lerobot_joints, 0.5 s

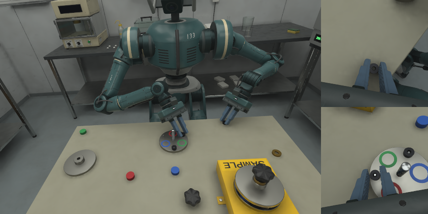R joints 37 29 -64 130 -157 81 40, 394 -4 28, 53 40 -75, 61 -79 0, 22. L joints -14 63 -6 140 -112 62 -16, 320 194 18, 30 -52 -80, -86 -50 0, 18. Torso joints 373. Base. Camera 952 -55 552, -82 -5 -57, 0 100 -8
{"right_j1.pos": 37.2, "right_j2.pos": 29.1, "right_j3.pos": -63.7, "right_j4.pos": 129.6, "right_j5.pos": -157.4, "right_j6.pos": 81.2, "right_j7.pos": 40.3, "right_grip.pos": 20, "left_j1.pos": -13.5, "left_j2.pos": 63.1, "left_j3.pos": -5.6, "left_j4.pos": 139.7, "left_j5.pos": -112.3, "left_j6.pos": 61.7, "left_j7.pos": -15.8, "left_grip.pos": 17, "t1.pos": 372.8, "forward.pos": 0.0, "left.pos": 0.0, "turn_left.pos": 0.0}

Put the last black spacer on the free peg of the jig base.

{"right_j1.pos": 37.4, "right_j2.pos": 28.9, "right_j3.pos": -63.5, "right_j4.pos": 129.6, "right_j5.pos": -157.0, "right_j6.pos": 81.6, "right_j7.pos": 40.3, "right_grip.pos": 26, "left_j1.pos": -8.2, "left_j2.pos": 62.1, "left_j3.pos": -8.2, "left_j4.pos": 140.6, "left_j5.pos": -112.4, "left_j6.pos": 64.8, "left_j7.pos": -13.1, "left_grip.pos": 8, "t1.pos": 372.8, "forward.pos": -0.1, "left.pos": -0.1, "turn_left.pos": 0.0}
